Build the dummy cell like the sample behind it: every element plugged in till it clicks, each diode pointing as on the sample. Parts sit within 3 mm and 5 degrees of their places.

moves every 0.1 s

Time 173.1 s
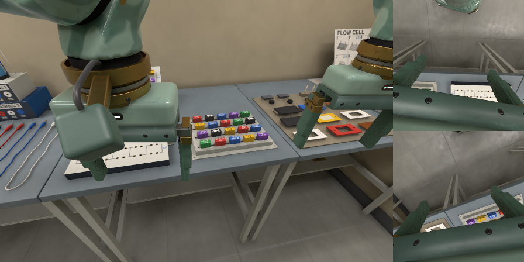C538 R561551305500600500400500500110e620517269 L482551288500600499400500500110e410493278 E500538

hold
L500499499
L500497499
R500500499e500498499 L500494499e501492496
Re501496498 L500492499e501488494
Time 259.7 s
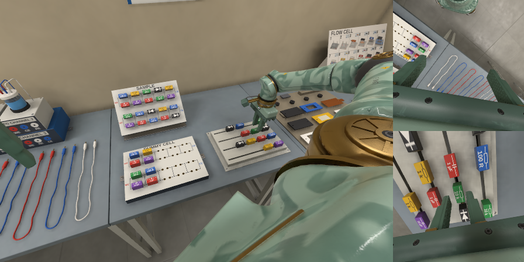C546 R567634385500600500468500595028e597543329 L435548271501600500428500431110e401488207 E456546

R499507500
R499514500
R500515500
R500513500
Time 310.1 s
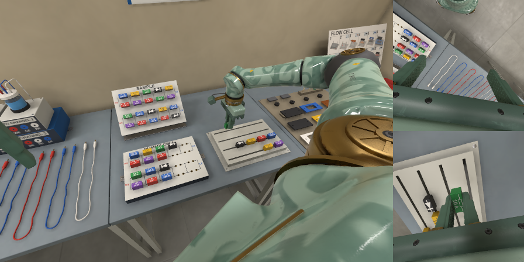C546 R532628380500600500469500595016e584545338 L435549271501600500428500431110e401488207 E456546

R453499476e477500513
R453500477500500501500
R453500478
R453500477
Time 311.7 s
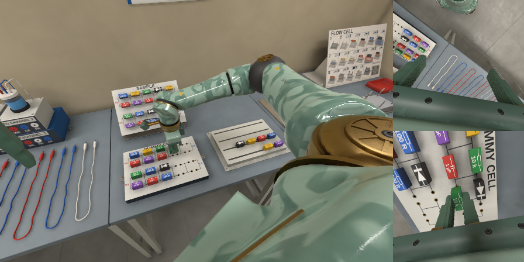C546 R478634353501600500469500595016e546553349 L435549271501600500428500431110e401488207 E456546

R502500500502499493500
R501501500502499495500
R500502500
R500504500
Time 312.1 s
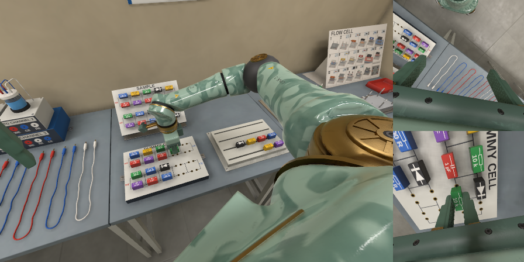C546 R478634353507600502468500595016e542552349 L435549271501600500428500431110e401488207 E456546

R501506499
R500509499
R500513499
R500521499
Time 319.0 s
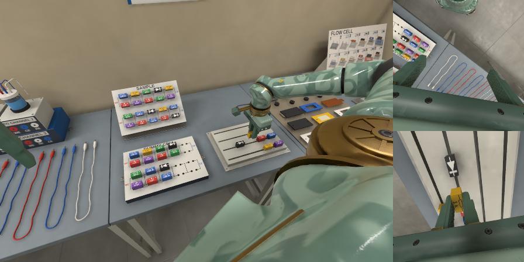C546 R557629369506600502469500595016e601541324 L435548271501600500428500431110e400488207 E456546

R471495489
R461496485
R456497483
R454499482
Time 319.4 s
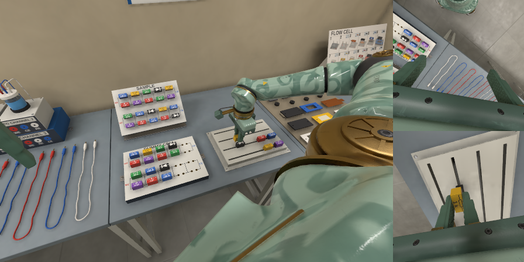C546 R540628362507600502469500595016e596543330 L435549271501600500428500431110e401488207 E456546

R453500482e473504523
R452500483
R453499483
R453500482
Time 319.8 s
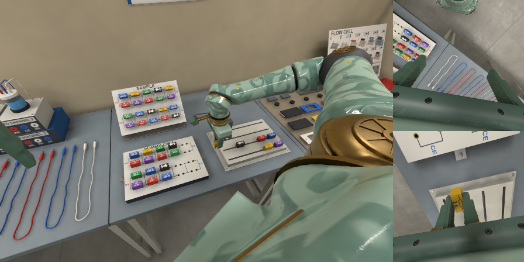C546 R519628355507600502469500595016e583545339 L435549271501600500428500431110e401488207 E456546

R453500482
R453500482
R454500482
R454501483
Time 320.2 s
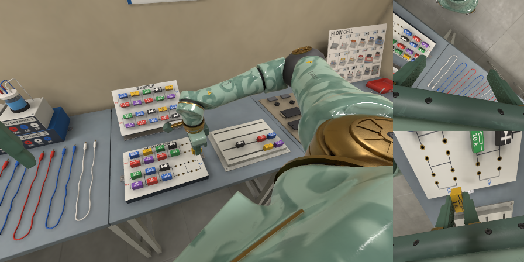C546 R498628347507600502469500595016e564548347 L435549271501600500428500431110e401488207 E456546

R457507484e457506508
R463512485
R474512489
R484509494
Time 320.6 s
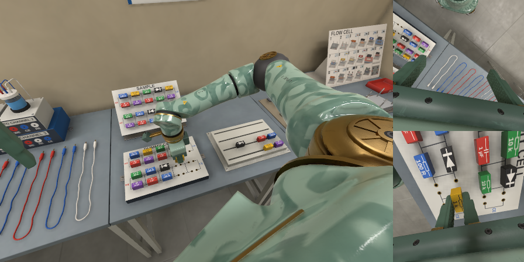C546 R484633341507600502469500595016e548551349 L435549271501600500428500431110e401488207 E456546

R493504497500500501500
hold
hold
hold
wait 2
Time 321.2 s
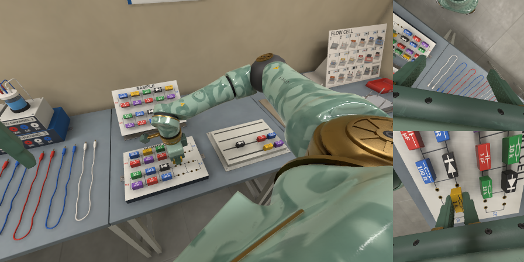C546 R483634341507600502469500595016e546552349 L435549271501600500428500431110e401488207 E456546

hold
R501499500
hold
R501500500
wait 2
R500504500
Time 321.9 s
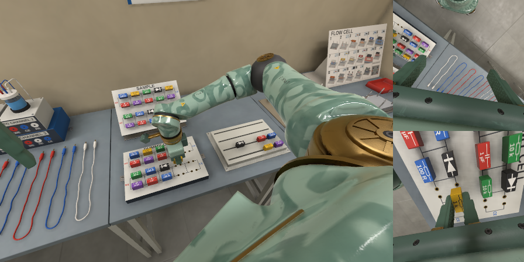C546 R483634341507600502469500595016e546552349 L435549271501600500428500431110e401488207 E456546

R500508500
R500508500
R500507500
R500509499
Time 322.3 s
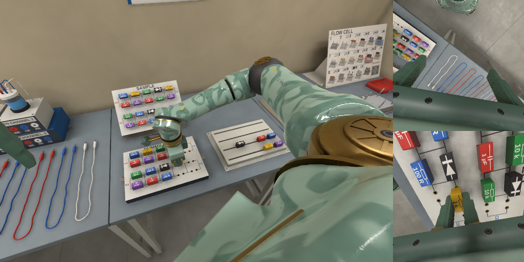C546 R483638341507600502469500595016e545554349 L435549271501600500428500431110e401488207 E456546

R501511499
R501515500
R501518500
R501516500
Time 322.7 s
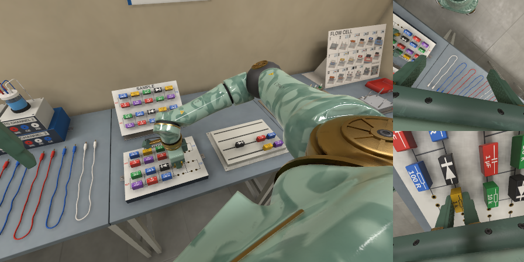C546 R482641342506600503469500595016e544556349 L435549271501600500428501431110e400488208 E456546

R501511500
R501505500
R501498500
R501497500
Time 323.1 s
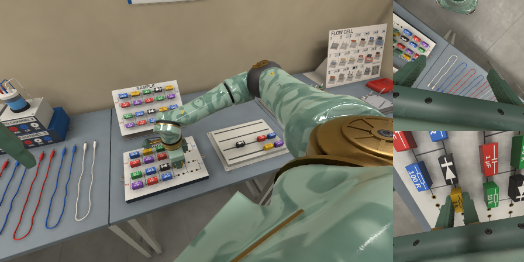C546 R483641341507600502469500595016e545556348 L435549271501600500428500431110e401488207 E456546

hold
hold
hold
R501497500500500500512
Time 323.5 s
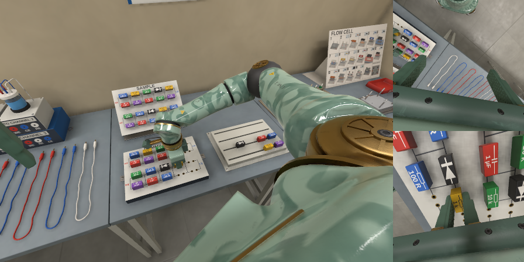C546 R483641341507600502469500595016e545556348 L435549271501600500428500431110e401488207 E456546

hold
hold
hold
R499498500
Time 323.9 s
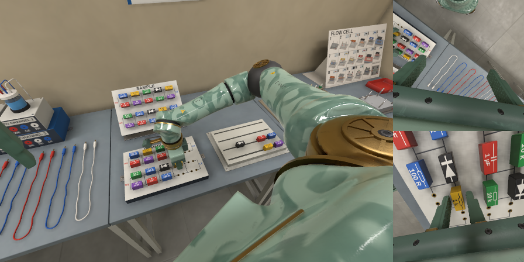C546 R483640341507600502469500595028e545556348 L435549271501600500428500431110e401488207 E456546

R499489500
R502480500
R511480503
R521484507
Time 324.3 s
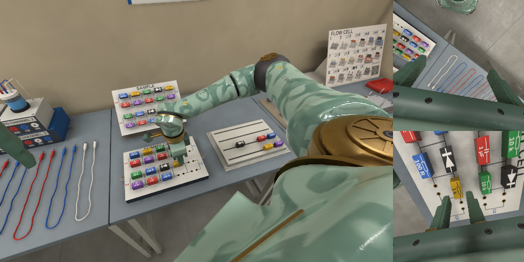C546 R486633342506600502469500595028e548552349 L435549271501600500428501431110e401488207 E456546

R533487512
R543489515
R547493516
R547497516
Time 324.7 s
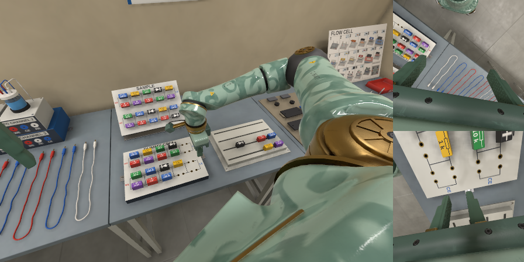C546 R504629349506600502469500595028e566547346 L435549271501600500428501431110e400488207 E456546

R547499517
R547500517
R547500517
R547500517
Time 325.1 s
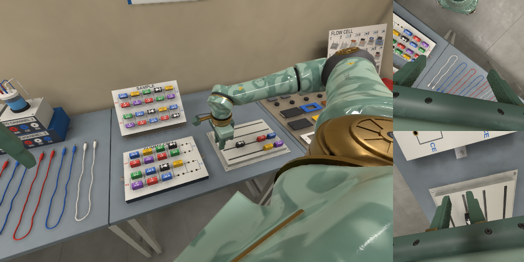C546 R525629357506600502469500595028e584545339 L435549271501600500428501431110e401488207 E456546

R547500517
R547500517
R547499517
R547499517
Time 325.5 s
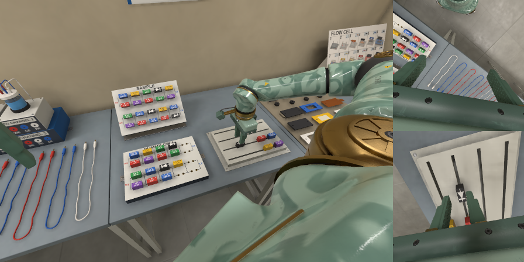C546 R546629364506600502469500595028e597543329 L435549271501600500428501431110e401488207 E456546

R547500517
R546502516
R542506515e511501488 Le500500500
R537510513
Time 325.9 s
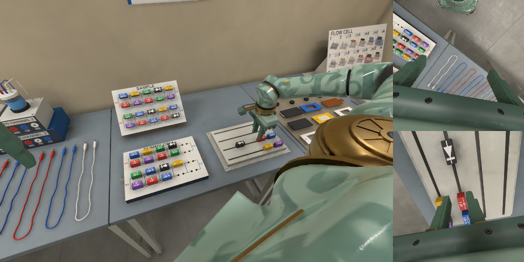C546 R566631371506600502469500595028e603542322 L435549271501600500428501431110e400488207 E456546

R527510510
R517508506
R507504503
R502501500
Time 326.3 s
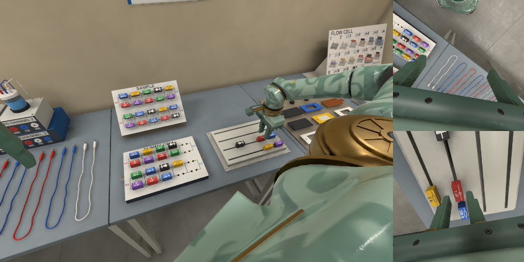C546 R572634374506600502469500595028e604542321 L435549271501600500428500431110e401488207 E456546

hold
hold
R500499500
hold
R500504500
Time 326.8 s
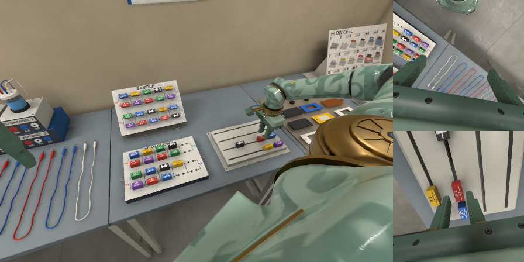C546 R572634374506600502469500595028e604542321 L435549271501600500428500431110e401488207 E456546

R500512500
R500515499
R501514500
R500510500
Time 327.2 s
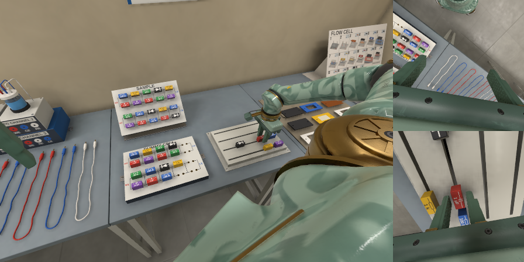C546 R572641374506600502469500595028e602543324 L435549271501600500428500431110e401488207 E456546

R500506499
hold
hold
R500499500500500499472
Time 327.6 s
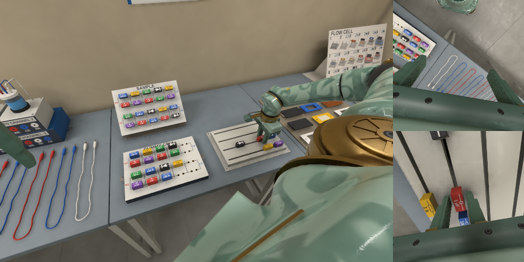C546 R572642374506600502469500595026e601543325 L435549271501600500428500431110e401488207 E456546

hold
hold
hold
R500499500
R500491500
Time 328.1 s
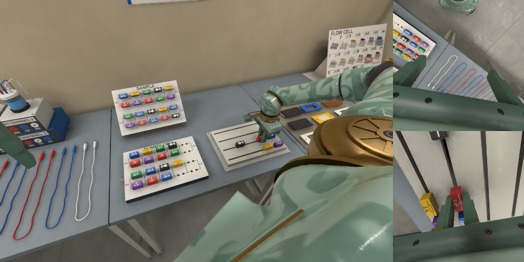C546 R572641374507600502469501595016e601543325 L435549271501600500428500431110e400488207 E456546

R500482500
R500475499
R499472499
R492480496
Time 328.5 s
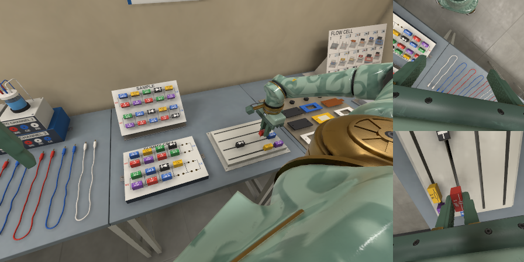C546 R571630374507600502469500595016e605541321 L435549271501600500428500431110e400488207 E456546

R484491492
R472496487
R461496481500500501500
R456497477
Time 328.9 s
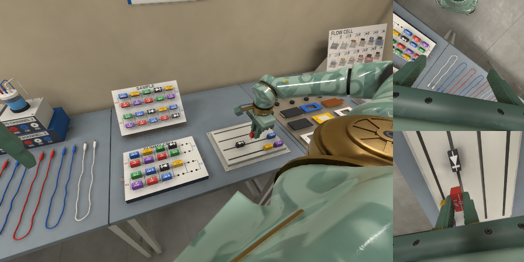C546 R558628367507600502469500595016e603541322 L435549271501600500428500431110e401488207 E456546

R454498476
R454500477
R454500477
R453500477
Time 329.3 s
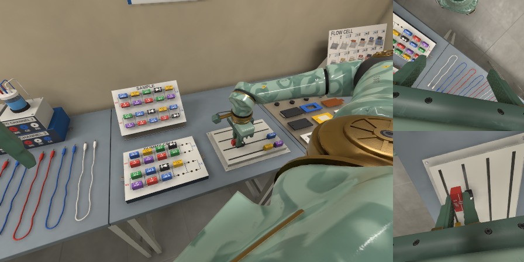C546 R537628357507600502469500595016e596543329 L435549271501600500428500431110e401488207 E456546

R453500477
R454499476e466503524
R454499476e463502523
R454499478e462504521
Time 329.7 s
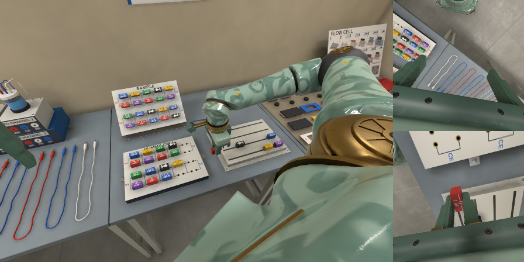C546 R517628346507600503469500595016e582545340 L435549271500600500428500431110e401488207 E456546

R454501476
R454500477
R455501477
R459507479
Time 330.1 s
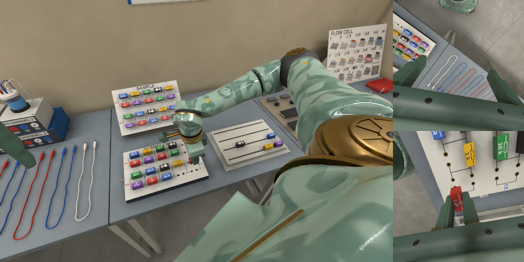C546 R496629336507600502469500595016e562548347 L435549271501600500428500431110e401488207 E456546

R464512482
R474512487
R484509491
R493504496
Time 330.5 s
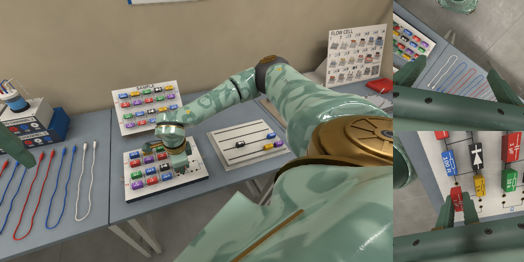C546 R486634331507600502469500595016e548553349 L435549271501600500428500431110e401488207 E456546

hold
hold
R501504500
R501508500
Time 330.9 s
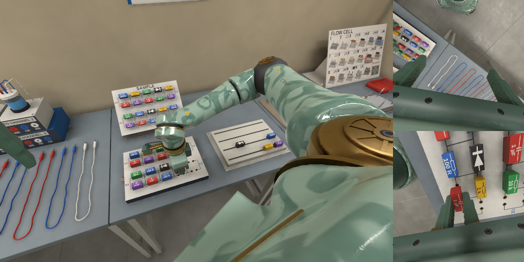C546 R486635331507600502469500595016e548554349 L435549271501600500428500431110e401488207 E456546

R501508500
R501507500
R500509500
R500511500
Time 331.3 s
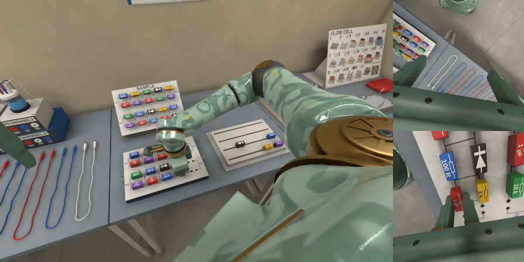C546 R486639331507600502469500595016e547556348 L435549271501600500428500431110e400488207 E456546

R500514500
R500517500
R501515500
R501512500
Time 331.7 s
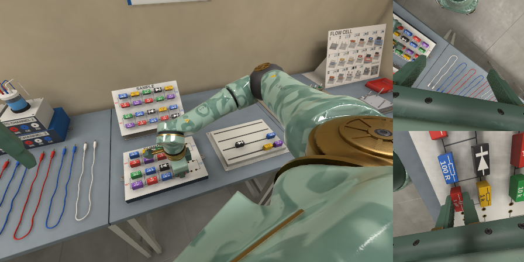C546 R486641332507600503469499595016e546557348 L435549271501600500428501431110e400488208 E456546

R500504500
R500498500
R500496500
hold
